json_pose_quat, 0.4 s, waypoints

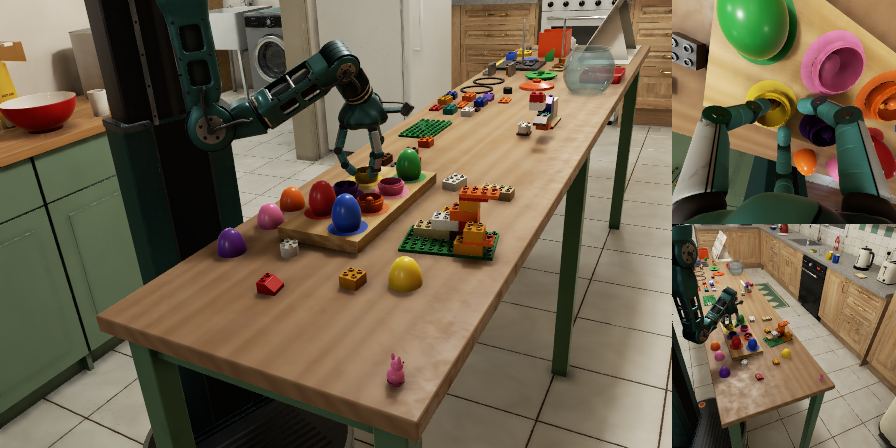R 180 288 61, 0 0 -100, 28 -96 0, 38, tips 0 -27 153, 24 14 153, -23 13 153. Base. Camera 1096 -502 487, -72 55 -41, 63 77 -8
{"arm": {"position": [0.180, 0.288, 0.061], "rotation": [0.001, -0.990, -0.143, 0.000], "gripper": 0.038, "thumb": [0.000, -0.027, 0.153], "index": [0.024, 0.014, 0.153], "middle": [-0.023, 0.013, 0.153]}, "base": [0.000, 0.000, 0.000]}

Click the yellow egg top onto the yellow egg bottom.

{"arm": {"position": [0.179, 0.285, 0.061], "rotation": [-0.001, -0.991, -0.137, -0.001]}, "base": [0.000, 0.000, 0.001]}
